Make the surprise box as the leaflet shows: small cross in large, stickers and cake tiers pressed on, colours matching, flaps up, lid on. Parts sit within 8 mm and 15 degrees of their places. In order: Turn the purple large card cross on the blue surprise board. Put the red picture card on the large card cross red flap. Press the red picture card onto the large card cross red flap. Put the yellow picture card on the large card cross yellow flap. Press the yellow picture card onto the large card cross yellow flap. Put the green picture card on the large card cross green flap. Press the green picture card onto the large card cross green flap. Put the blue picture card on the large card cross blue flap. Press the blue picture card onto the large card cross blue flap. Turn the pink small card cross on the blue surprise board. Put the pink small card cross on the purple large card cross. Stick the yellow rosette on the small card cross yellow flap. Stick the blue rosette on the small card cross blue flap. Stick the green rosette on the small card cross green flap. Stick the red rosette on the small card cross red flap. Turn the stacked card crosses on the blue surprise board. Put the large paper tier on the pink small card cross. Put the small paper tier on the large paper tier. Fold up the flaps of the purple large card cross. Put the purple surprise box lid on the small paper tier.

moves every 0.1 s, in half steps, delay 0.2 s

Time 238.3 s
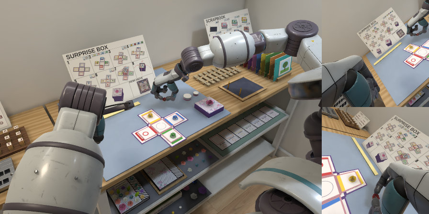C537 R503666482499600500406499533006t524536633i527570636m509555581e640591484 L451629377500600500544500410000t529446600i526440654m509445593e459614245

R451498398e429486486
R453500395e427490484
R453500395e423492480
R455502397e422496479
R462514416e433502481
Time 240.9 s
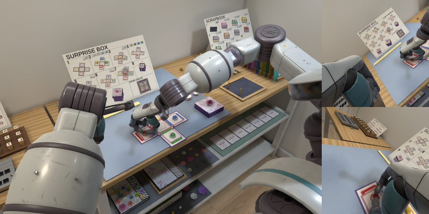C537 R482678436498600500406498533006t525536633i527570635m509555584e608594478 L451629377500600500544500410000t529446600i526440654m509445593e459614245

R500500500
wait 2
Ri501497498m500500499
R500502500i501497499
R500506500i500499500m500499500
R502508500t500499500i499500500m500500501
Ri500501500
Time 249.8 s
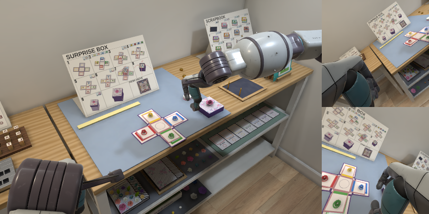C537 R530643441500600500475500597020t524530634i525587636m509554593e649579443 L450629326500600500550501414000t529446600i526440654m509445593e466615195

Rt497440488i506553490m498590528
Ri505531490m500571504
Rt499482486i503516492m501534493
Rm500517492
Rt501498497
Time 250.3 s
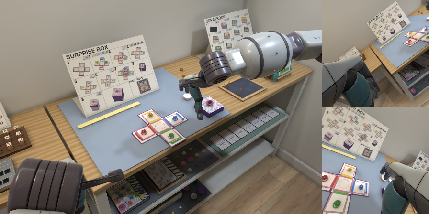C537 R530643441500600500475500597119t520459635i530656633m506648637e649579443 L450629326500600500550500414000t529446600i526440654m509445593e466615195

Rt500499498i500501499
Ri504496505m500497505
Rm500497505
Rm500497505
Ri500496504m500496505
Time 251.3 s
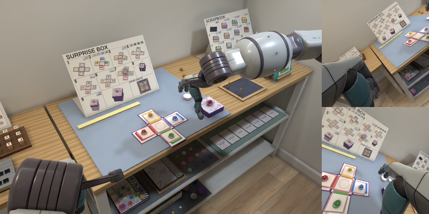C537 R530643441500600500475500597119t521455630i534652640m506653642e649579443 L450629326500600500550500414000t529446600i526440654m509445593e466615195

Ri500502499m500496504
Ri500503499m500497504
Ri500503499m500499503
Rm500502501
Ri500503498m500504500
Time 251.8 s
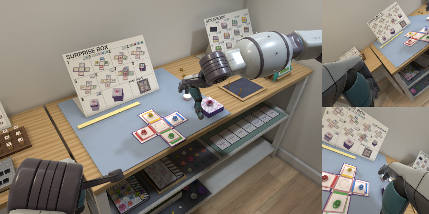C537 R530643441500600500475500597119t521455630i534653641m506647649e649579443 L450629326500600500550500414000t529446600i526440654m509445593e466615195

Ri500504498m500504500 Lt500499507i499492502
Rm500504499 Lt498507532i497470505
Ri500503498m500504499 Lt494535551i496454504
Ri500503498m500504499 Lt493564543i497445498
Rm500504499
Ri500501499m500503499 Lt498536502i500475495
Rm500503499 Lt499514497
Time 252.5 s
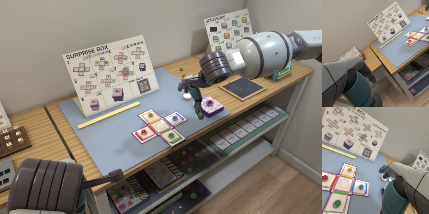C537 R530643441500600500475500597119t521455630i534660637m506655648e649579443 L450629326500600500550500414035t524476651i522395658m509445593e466615195

Rm500503500
R498502500500502500500 L501502504500502502500
R478510505502518500500 L505514523495514511500
R453522511504538501500 L511530551489528522500
R428532516504556501500e371498490 L515546577486542532500
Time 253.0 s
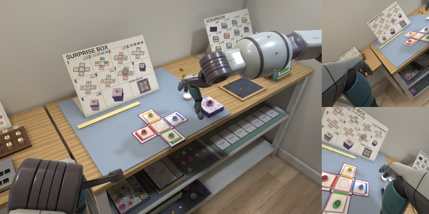C537 R530643441500600500475500597119t521455630i534661636m505660647e648579443 L450629326500600500550501413084t522513652i522372653m509445593e466615195

R414540520504564499500e348504481 L514556589485548540500
R414538518506568499500e345510473 L519556590490552544500
R417536516508566499500e347510463 L523554590494554545500
R431534514508556499500e369496456 L524556586498554547500
R441534510506546497500e386488451 L522560584503554548500
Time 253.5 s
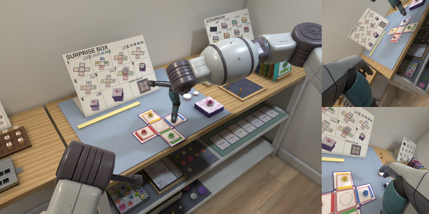C537 R514651445501600502521498598119t521456630i534661636m506660648e619581440 L452640343471595495517500401085t521514652i522372653m509445593e456625213

R451546511506540497500e403494453 L521560580509554547500
R457562508504536499500e412524464 L525564575512554545500
R471570506504524499500e443542482 L531574562518552544500
R484562504e469538494 L537582549522552545500
R496536503 L547590530528550545500
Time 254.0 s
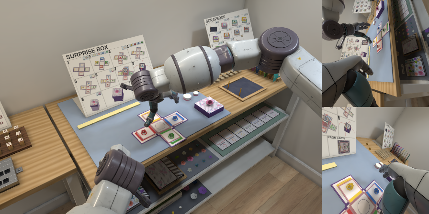C537 R501660448504600505557493582119t521456630i534661636m506660648e591582429 L456652363440579515475500403085t521514652i522372653m509445593e453635224

R500512500500500502500 L555594515530548542500
L555594502529544536500
L549584501529538532500e528538456
L547574508526532525500e524548472
L555568515523530521500
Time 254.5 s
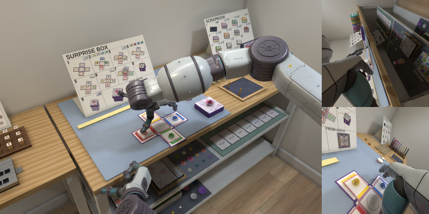C537 R498670448504600505563493577119t521456630i534661636m506660648e587587428 L468673375432543559435501424085t521514652i522372653m509445593e459644214

L565554533518522516500
L574542552514516510500
L580522570509508505500
L581514578
L584508579
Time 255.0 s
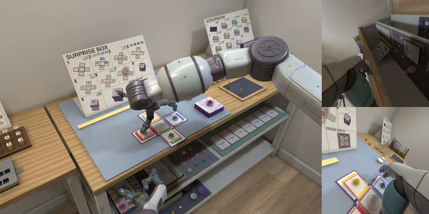C537 R497670448504600505563493577119t521456630i534661636m506660648e587587428 L483688382442519579420502440085t521514652i522372653m509445593e465663215

L581506578
L570504565
L556504551
L532502530e500514542
L512500512500502500500e497500519
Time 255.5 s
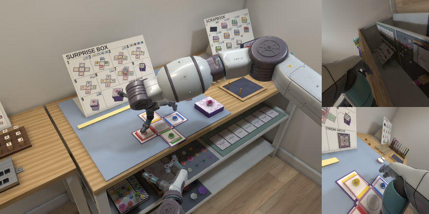C537 R497671449504600505563493577119t521456630i534661636m506660648e587587428 L503690402442517580419502441085t521514652i522372653m509445593e467681239

hold
hold
L500500498
hold
hold
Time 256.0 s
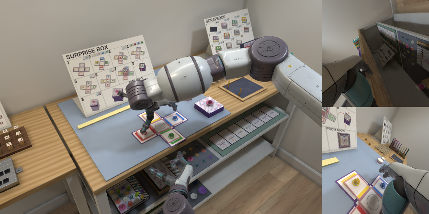C537 R497670448504600505563493577119t521456630i534661636m506660648e587587428 L507690405443517580419502442085t521514652i522372653m509445593e468683244

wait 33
R500502500
R500516502
R500532502
R502538502
R500530502
R500522502e494506499
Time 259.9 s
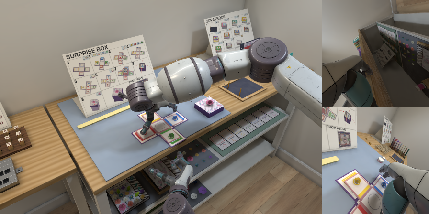C537 R498672449504600505563493577119t521456630i534661636m506660648e587589428 L507690405443517580419502442085t521514652i522372653m509445593e467683244

R500520500
hold
Rm501500500
R500508500m501499500
Rm501498500
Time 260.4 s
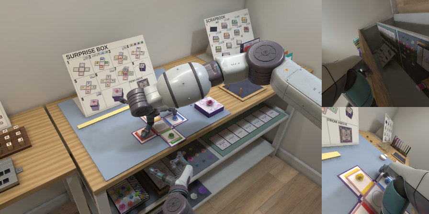C537 R498678449504600505563493577119t521455630i534661636m506661647e586591429 L507690405443517580419502442085t521514652i522372653m509445593e468682244

hold
Rm500497501
Rm500497502
hold
hold
R500508500
R500510500
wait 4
R510508484
R520510471502502500500 L498496500
R525510462 L498472500
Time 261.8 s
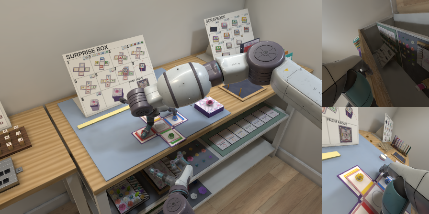C537 R498679449504600505563493577119t521455629i534661636m506660647e586592429 L507690405443517580419502442085t521514652i522372653m509445593e468682244

R524510466500502498500 L496444499
R515510478m497500501 L491428505
R509510491m495500501 L484426514
Rm495499502 L476438528
Rm495498502 L471452536
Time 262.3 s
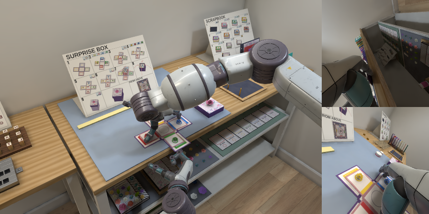C537 R502679442504600506564493576119t522455629i534661636m507660647e589591430 L506681405443517580419502442085t521514652i522372653m509445593e464677246

Rm497496502 L471466540
Rm499495502 L471476540
L475488536i499498499
L476496532
L485498520
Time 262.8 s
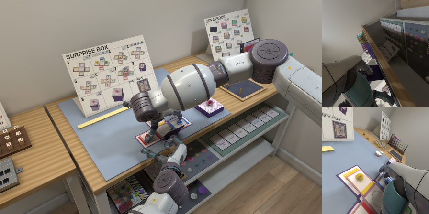C537 R503678442505600506564493576119t522455629i534661636m503661648e589591430 L500670412443517580419501442085t521514652i522371653m509445593e459669254

L493500509
Li500497499
L502502498
L515508478i500497499
L532514455e508514469
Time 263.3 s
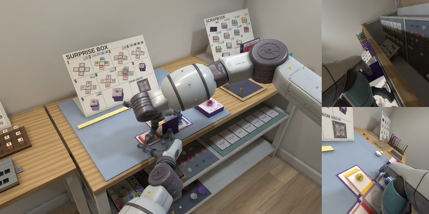C537 R503678442505600506564493576119t522455629i534661636m504660647e589591430 L497668418443517580419502442085t521514652i521372653m509445593e458668257

Re498498498 L552526436e516528455
L564534435502500502500i500501500e526544456
L570554468507498505500e544576480
R500510500 L568572511513498508500i500501500
L566584541516500510500
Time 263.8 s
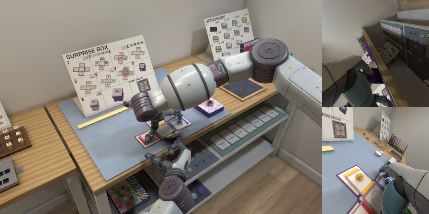C537 R503679442505600505564493576119t522455629i534661636m504661647e589590430 L506673406443517580419502442086t521514652i521369652m509445593e461673249

L563584546516500512500
L552568539514500510500
L541552531509500507500
L521528517505500503500
L509512507502500502500
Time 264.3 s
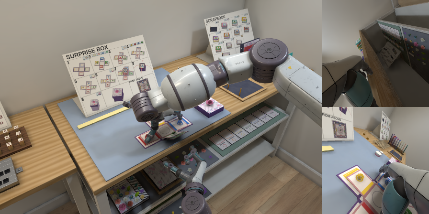C537 R503679442505600505564493576119t521455629i534661636m503661647e589590430 L522690413442503581419502442086t521514652i521370652m509445593e480699253

hold
hold
hold
hold
hold
L498500502
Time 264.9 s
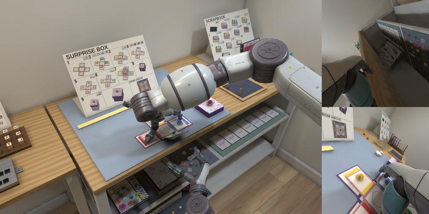C537 R503679442505600505564493576119t521455629i534661636m503661647e589590430 L525693415442500581419502442086t521514652i521370652m509445593e485704254

hold
L498502502
L498502502
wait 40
R497510505500484500500
R495510507500470500500
R493510507500460500500
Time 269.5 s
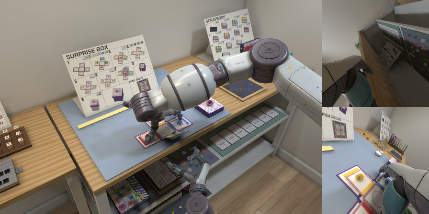C537 R503679442505600505564493576119t521455629i534661636m503661647e589590430 L524693415442500581419502442086t521514652i521370652m509445593e485704255

R491510507500458500500
R491510507500456500500e530482510
R491510509500456500500
R491510509502456500500
R491510511500456502500
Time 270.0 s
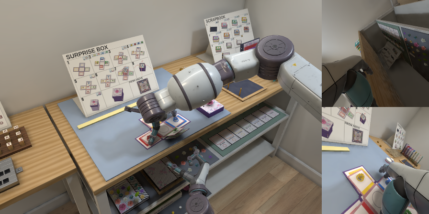C537 R501679444503600506539493592119t522455629i534661636m501660647e594587432 L524693415442500581419502442086t521514652i521370652m509445593e484704255

R492510513500456502500
R492510513500456500500e538494515
R489510512500456500500e536494513
R490510514500456500500e540496515
R492510513500456502500e545504518
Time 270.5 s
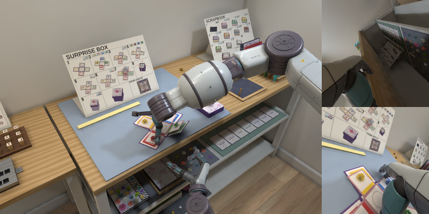C537 R498679446501600507504493600119t522455629i534661636m501660647e602585435 L524693415442500581419502442086t521514652i521370652m509445593e484704255

R494510513500456502500e547504518
R497510508500456502500e547508518
R499510506500456502500e549508517
R501510504500456502500e547508516
R502510502500456500500e551506515
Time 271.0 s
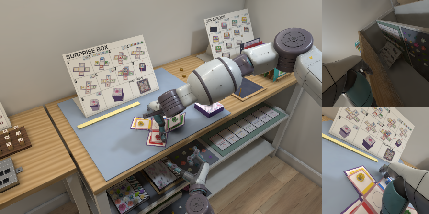C537 R496678449498600507468493595119t522455629i534661636m502660648e611584438 L524693415442500581419502442086t521514652i521370652m509445593e485704255

R504510499500456500500e546508514
R504510499498456502500e548508513
R504510499498456502500
R506512499498456500500
R507512495498456500500
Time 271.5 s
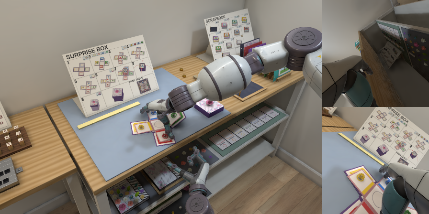C537 R496678449496600506437493577119t522455629i534661636m502660648e622584441 L524693415442500581419502442086t521514652i521370652m509445593e485704255

R509512495498456500500e537504507
R511512490498456500500
R512512488498456500500e538516509
R514512486498460500500e538532513
R514512486498464500500e534532511
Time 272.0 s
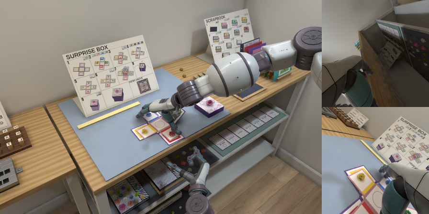C537 R497678448494600505414492550119t522455629i534661636m501660647e631585443 L524693415442500581419502442086t521514652i521370652m509445593e484704255

R511512490498476500500e517518506
hold
Rm507500500
Rm509500500
Rm509499500
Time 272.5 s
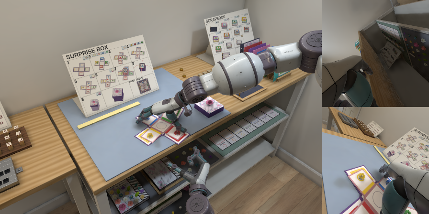C537 R500678445493600503405492529119t522455629i534661636m501660647e637588445 L524693415442500581419502442086t521514652i521370652m509445593e484704255

R500512498498498500500m508497501
Rm506496502
Rm502495503
R502510500
hold
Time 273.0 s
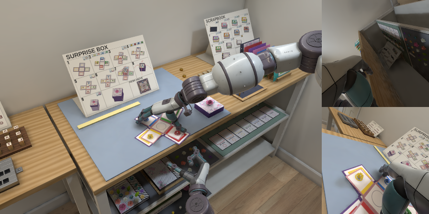C537 R500678445493600503405493529119t521455629i534661636m510661646e636588445 L524693415442500581419502442086t521514652i521370652m509445593e484704255

hold
hold
hold
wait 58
R500498500
R500484500
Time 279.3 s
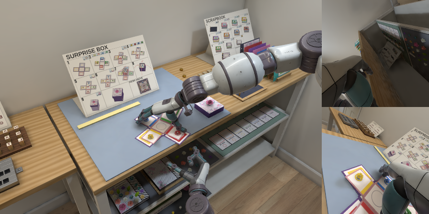C537 R500678445493600502404492528119t521455629i534661636m510661646e637589445 L524693415442500581419502442086t521514652i521370652m509445593e484704255

R498464498m494499501
R497452496500498500500m492502499e503474494
R497462496m495503499
Rm500501499
hold
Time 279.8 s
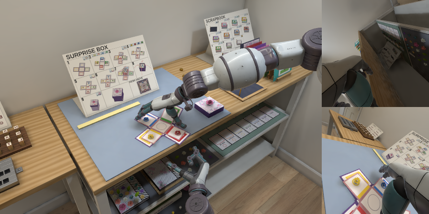C537 R499671444493600502404492528119t521455630i534661636m504659648e638586444 L524693415442500581419502442086t521514652i521370652m509445593e484704255

hold
Rm501500500
hold
hold
hold
hold
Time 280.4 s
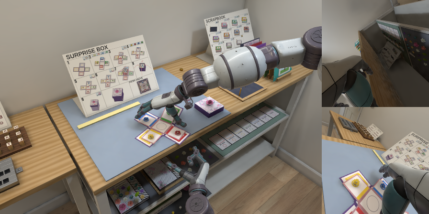C537 R499670444493600502404492527119t521455630i534661636m506660647e638585444 L524693415442500581419502442086t521514652i521370652m509445593e484704255

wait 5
R500518500
R502532500
R502538500
R500530500
R500524498
R500520498e494506501
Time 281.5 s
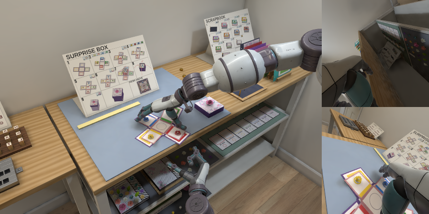C537 R499675444493600502404493528119t521455630i534661636m506660647e637587445 L524694415442500581419502442086t521514652i521370652m509445593e484704255

R500512500e494498499
Re498502500
Rm501499501
Rm501498502
Rm501498503
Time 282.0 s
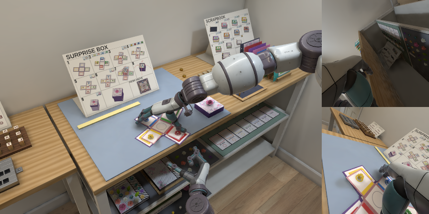C537 R499678444493600502404492528119t520455629i534661636m506661647e636588445 L524693415442500581419502442086t521514652i521370652m509445593e484704255

Rm501497503
hold
hold
hold
R506512497498486498500
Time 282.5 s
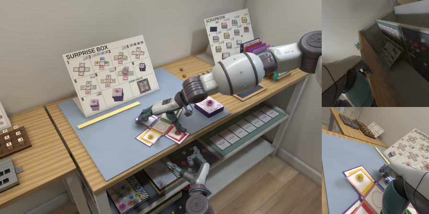C537 R499678444492600503404492528119t521455629i534661636m506660648e637589445 L524693415442500581419502442086t521514652i521370652m509445593e484704255

R509512493498470498500
R513512490497460496500
R513512490498458498500e511526507
R513512492498458498500
R513512492498458498500
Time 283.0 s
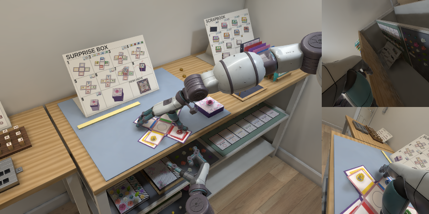C537 R501678443492600501401492509119t521455630i534661636m505662648e639590445 L524693415442500581419502442086t521514652i521370652m509445593e484704255

R513512490497458496500
R513512490497458496500
R513512490497458496500
R515512490498458498500m501499499e493546505
R514512488498458498500m502500498
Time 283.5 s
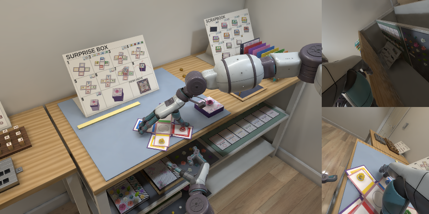C537 R504678441492600499404492475119t521455630i534661636m505662647e642601447 L524693415442500581419502442086t521514652i521370652m509445593e485704255

R516512486497456496500m503501498
R518510481497456496500m504497501
R523510475498458498500m504493503
R528510470498458498500m504491505e496524501
R532510465500458498500e496518501
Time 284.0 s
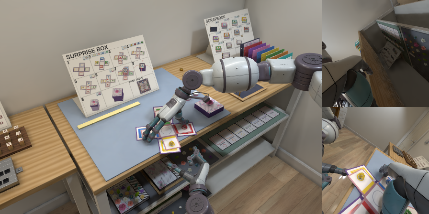C537 R508678437494600496418493443119t521455629i534661636m506663645e641610448 L524693415442500581419502442086t521514652i521370652m509445593e484704255

R532510465500458498500e488514500
R532510465498458498500e488512500
R530510466497460496500
R526512470499464496500m497499501
R517512479499476496500m495498502
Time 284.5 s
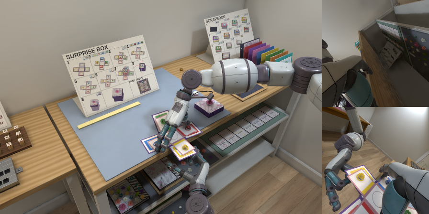C537 R515678428494600494442492419119t521455629i534661636m508661646e640614448 L524693415442500581419502442086t521514652i521370652m509445593e484704255

Rm494496504
Rm498495504
Rm503494504
R500512500m507494504
hold
